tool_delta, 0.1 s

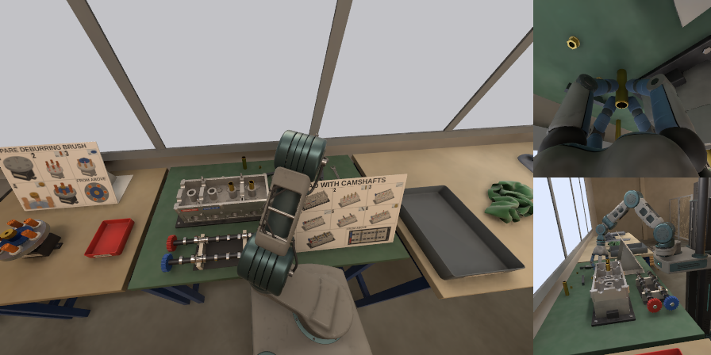R 78 673 557, -24 95 17, -96 -21 -18, 25, tips 0 -21 158, 22 0 158, 0 23 158, -23 0 158. Base. Head -6 49. Camera 743, 0 75 66, 100 0 0

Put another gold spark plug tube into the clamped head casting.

R500500500500500500490t500506500i494500500m500494500r506500500 B500500500 E499500
